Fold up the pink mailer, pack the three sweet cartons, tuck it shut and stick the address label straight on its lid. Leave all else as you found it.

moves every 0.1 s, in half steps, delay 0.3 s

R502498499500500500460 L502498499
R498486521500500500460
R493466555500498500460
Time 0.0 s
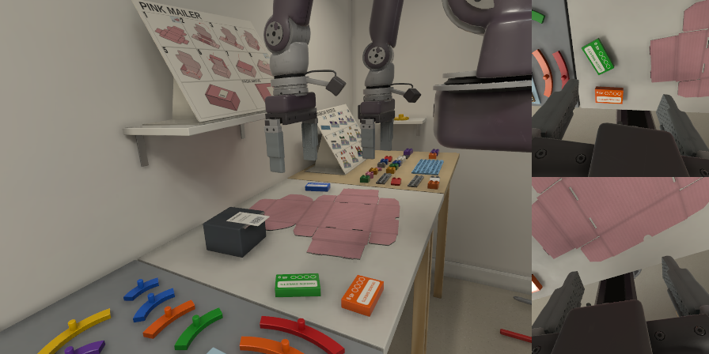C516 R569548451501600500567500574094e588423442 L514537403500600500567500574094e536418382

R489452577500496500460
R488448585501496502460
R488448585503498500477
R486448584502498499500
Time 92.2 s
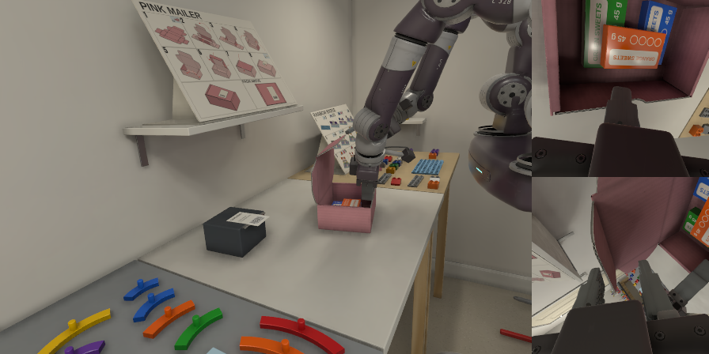C516 R562542480413543477546588488042e641456481 L565577458509590543537457582000e589467411

R535524586532462482500 L442474413502496503500
R529528588532462482460 L438474414502496503500
R504538581533464484460 L428474431502494503500
R475548572533464484460 L417476454502494503500
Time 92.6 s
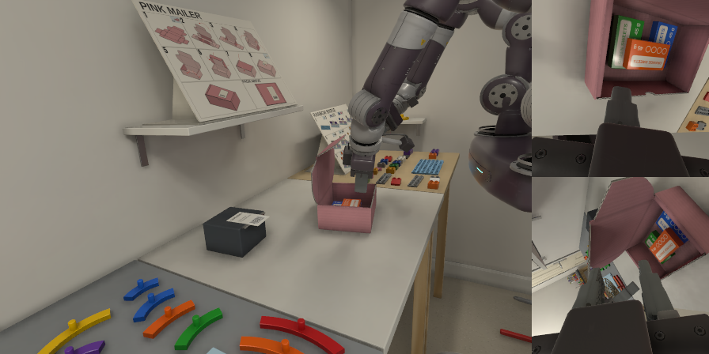C516 R573544496426557465554582520042e644452488 L556566443505589545535456583000e591460401

R449552559533462484500 L405478487502494503500
R437550546531462485500 L405480515
R439536529531464485500 L424482528502494503500
R452520512531466488466 L449486529504494505500
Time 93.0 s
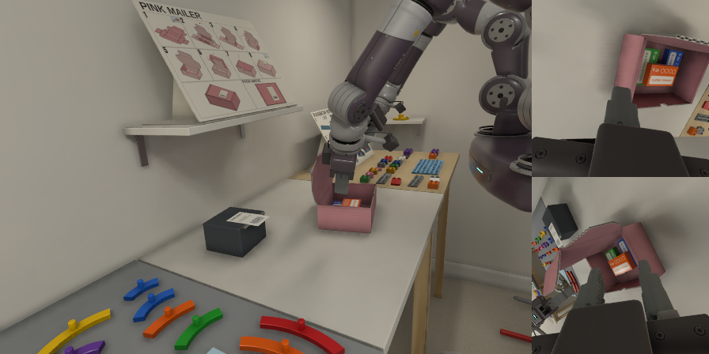C516 R571553513444574462552567553042e637456500 L539561431502588548533454583000e586460394

R475506503520480493500 L477490516
R494500499 L494494505
L500496500
R502500499501500502500
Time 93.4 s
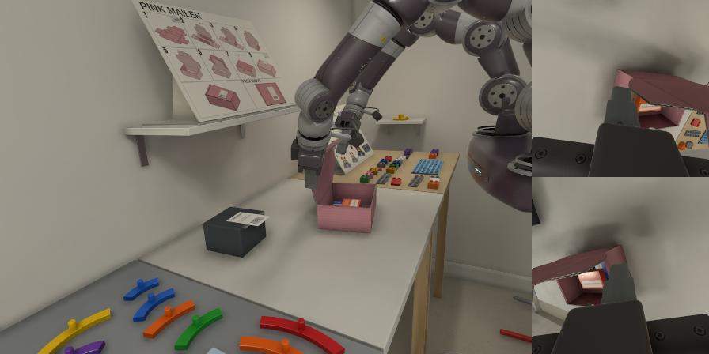C516 R559560518462586467541548578000e624462505 L524558437499587549531454583000e578464396

hold
hold
hold
R486498483500496500500 L507498510500496500500
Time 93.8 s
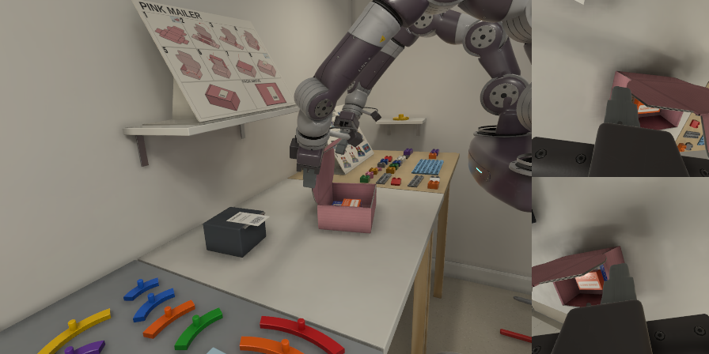C516 R559560518462587468540547579000e623462504 L524558437498587549531454583000e577464396

R469498468500494500500 L511498519500494500500
R478498469500496500500 L513498518
R495498479500498500500 L515500511502498499500
R516498481 L526498501
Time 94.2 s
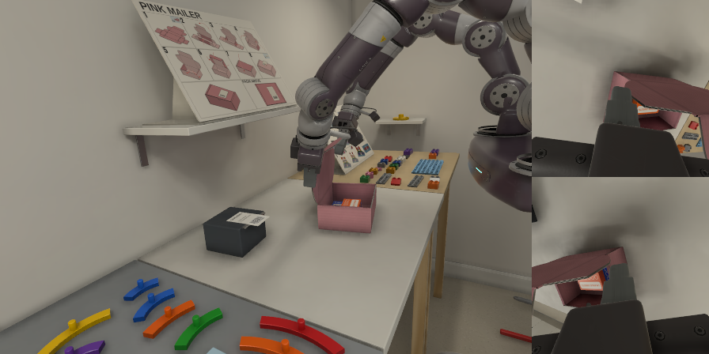C516 R557560516463587467539547579000e622463504 L525558438497587549530454584000e577464396

R530498476 L538498497
R534498465 L547498500
R531500458 L552498507
R525500452 L552498517
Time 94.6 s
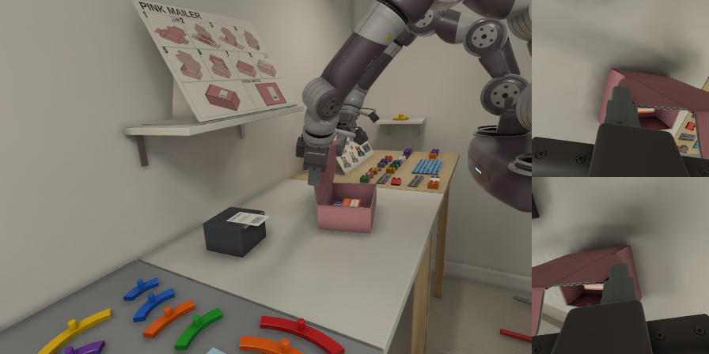C516 R557560511464587467538546580000e621462501 L529558440496587549528454584000e580463397

R517500448 L548498525
R509500447 L541498532
R497500448 L534498540
R487498451 L523498545
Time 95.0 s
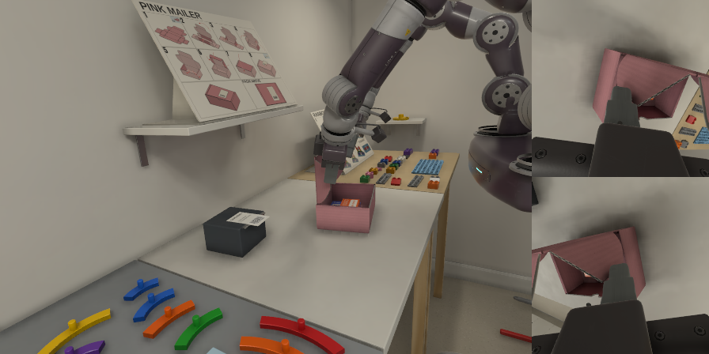C516 R562560503463587467538546580000e625459497 L539558442496587549528453584000e586460397

R483498463 L513498538
R501498504 L498498497
R518498546 L482498454
R519498570 L466498436
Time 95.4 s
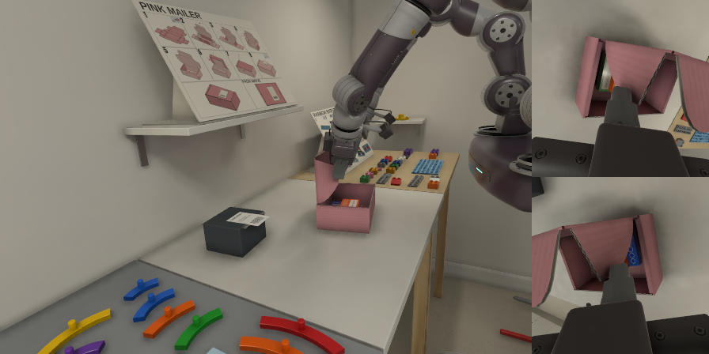C516 R560560492464587467538546580000e624457490 L545558451497587549528453584000e590459402

R506498577 L452500441
R484500561 L448500466
R466500539 L449500495
R455498513 L458500520
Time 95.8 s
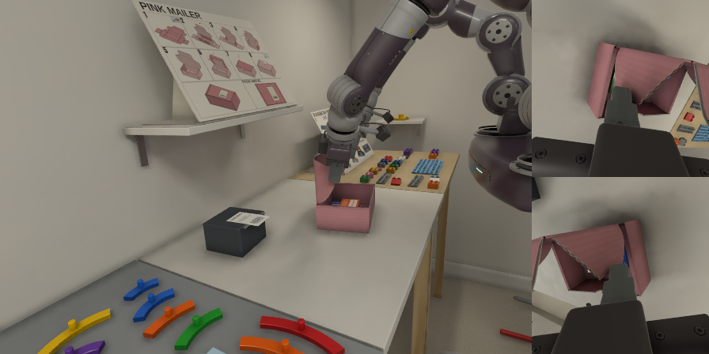C516 R563560502463587467538547580000e625458495 L539557442497587550528453583000e588459398

R454498494 L471498535
R471496491 L486498525
hold
L503496500
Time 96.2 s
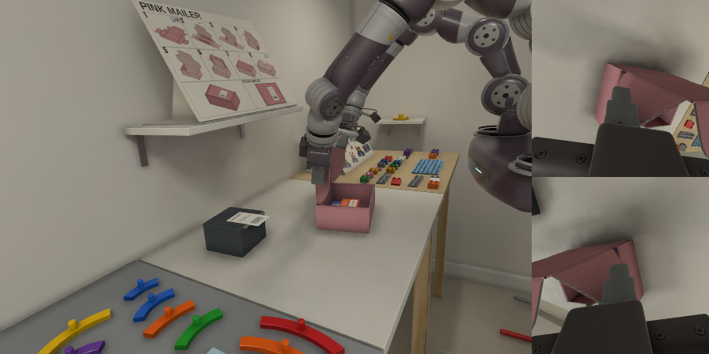C516 R555560509464587466538547580000e621462500 L529558443498587550528453584000e581462398

hold
R499498496 L502498503
R488500484 L501500519
R479500471 L503500532
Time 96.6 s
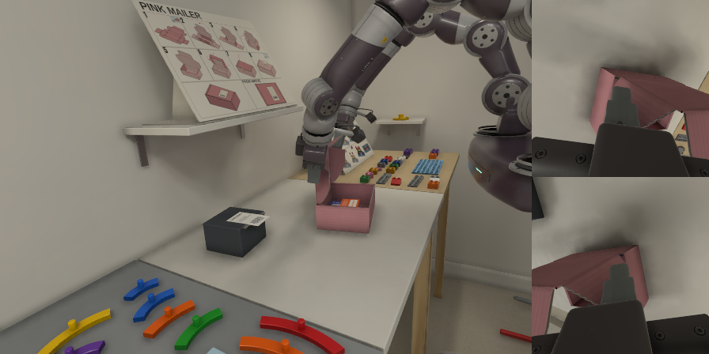C516 R553560508464587467538546580000e619463500 L528558445497587550528453584000e579463400

R484498467 L509498530
R493496470 L515498524
R495496472 L516496523
R493498473 L514498527
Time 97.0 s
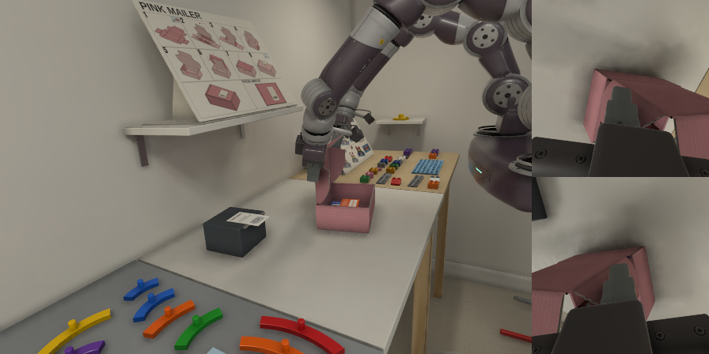C516 R549560504464587467538546580000e617463498 L528558450497587549528453584000e579464402

R498500480 L512500516
R508502484 L515502504
R525506480 L530504498
R538510475 L546508492
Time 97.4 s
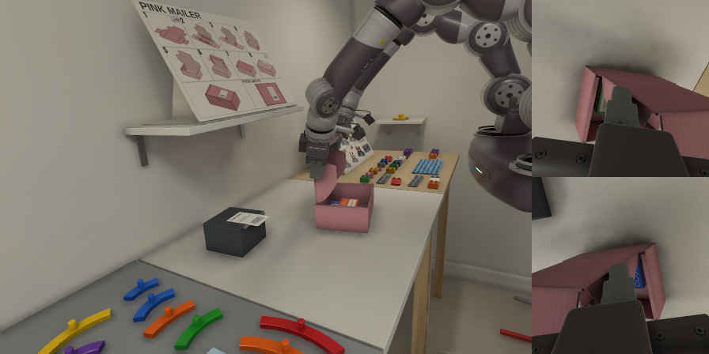C516 R548560499464587468539546580000e617462495 L531558454496587549528454584000e581463404

R546516472 L552516490
R543522471 L550522491
R540530474 L546528492500502497500
R536536474 L544534493
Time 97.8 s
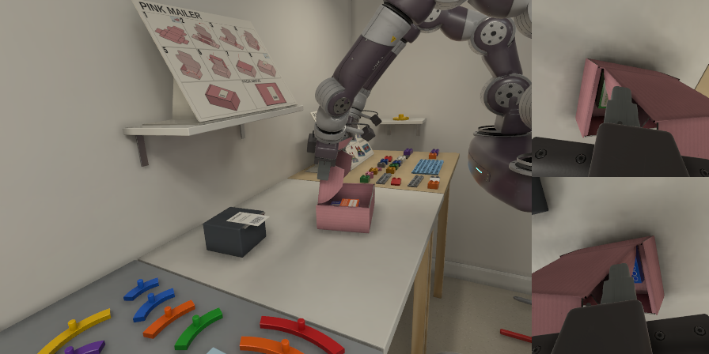C516 R554561497463587469539545580000e620461493 L536559452495587549528454584000e584462403

R531542475 L541540495
R526544478 L535544497
R520548480 L527546500
R517546486 L522546496
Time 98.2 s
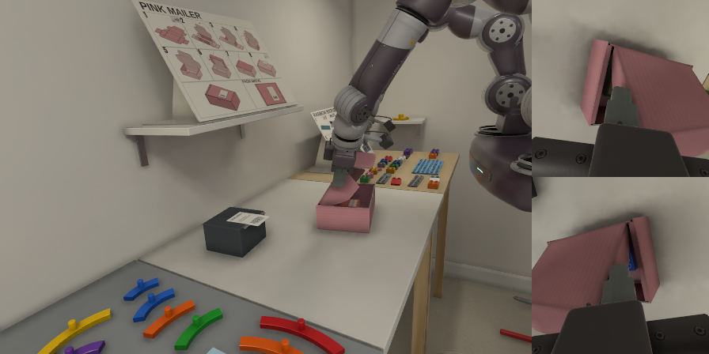C516 R562566494463587469539545580000e623460492 L545564448495587549528454584000e588461402

R517528503 L509528486
R521508519 L491504474
R548488515499496498500 L459470480503504498500
R575474495 L432444498503506498500
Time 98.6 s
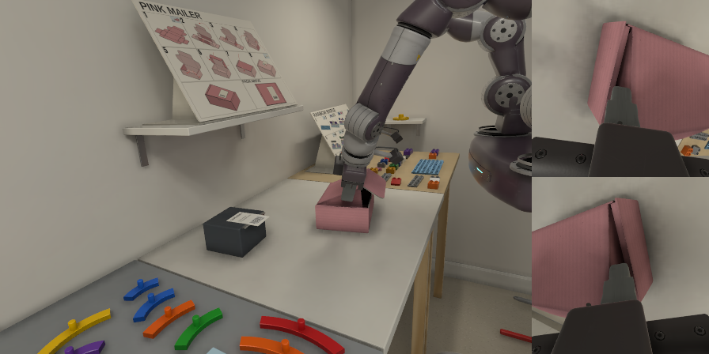C516 R567575492463587468539546580000e622465493 L549573446496587549528454584000e588466402

R581468476502496499500 L432434525500506497500
R575468461502494499500 L445438550500506497500
R559472442502494499500e542462462 L473460576502506499500e488502514
R543474427502496499500 L503488589503506498500
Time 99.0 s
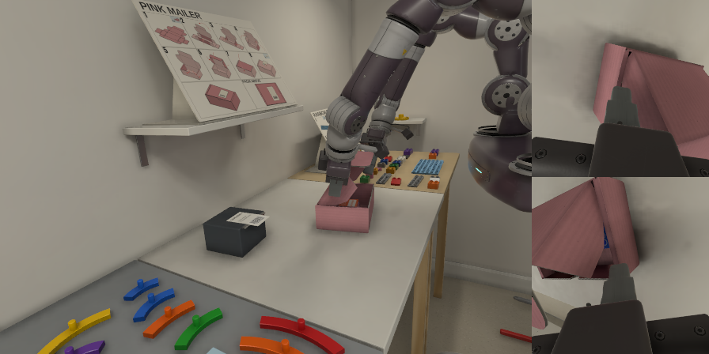C516 R578572493464587467537546581000e628462494 L539565445499586551530452583000e584465399

R525474418500496497500 L529522585503506498500
R507476414500494497500 L548546569504506499500
R480482418502494499500 L546550543504506499500
R461486425502494499500 L537544520503506498500
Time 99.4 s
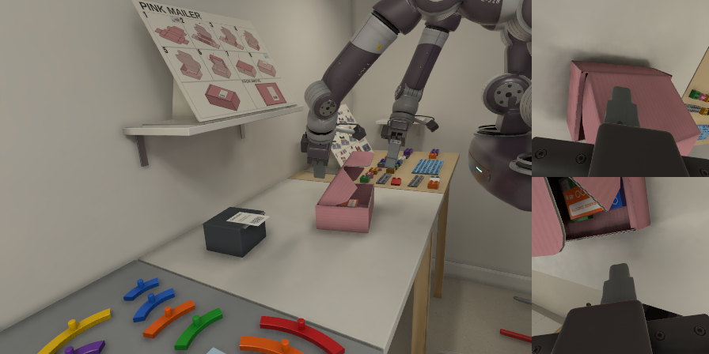C516 R589565480465588468535544583000e639454485 L535559461504586551533451581000e580466406

R459490440 L522526506
R468494459500496500500
R484496477500496500500 L506506501
hold
